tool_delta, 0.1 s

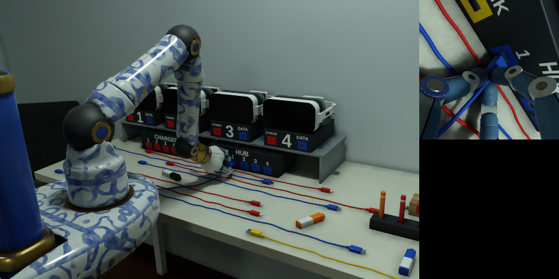R 25 587 1390, 48 57 66, 87 -41 -27, 5, tips 0 -10 147, 10 6 147, -9 5 147. Base. Camera 612, -2 33 94, 100 6 0

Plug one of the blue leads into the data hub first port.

R500500502500500500495t500513494i483490490m517490490 B500500500
